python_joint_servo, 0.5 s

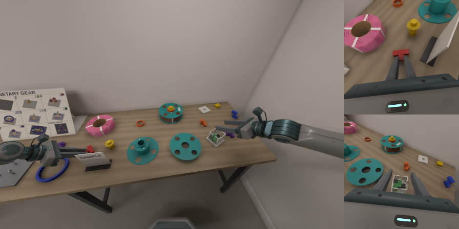R joints 71 78 -87 132 -134 33 38, 575 -278 141, 66 47 -59, 57 -82 -1, 66. L joints 48 94 -79 110 -61 28 -55, 478 493 22, 46 -45 -77, -70 -71 0, 19. Torso joints 674. Base. Head 0 41. Camera 137 1 607, 75 0 -66, 0 -100 0
right.servo_j([1.243, 1.361, -1.514, 2.303, -2.331, 0.570, 0.671])
right.gripper.move(0.066)
left.servo_j([0.832, 1.649, -1.375, 1.923, -1.070, 0.488, -0.956])
left.gripper.move(0.019)
torso.move(0.674)
base.move(0.000, 0.000, 0.000)
head.move(0.001, 0.721)

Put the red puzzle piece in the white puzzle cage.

right.servo_j([1.454, 1.192, -1.499, 2.263, -1.843, 0.833, 0.942])
left.servo_j([0.933, 1.734, -1.223, 2.027, -1.095, 0.679, -0.717])
left.gripper.move(0.015)
head.move(-0.001, 0.721)
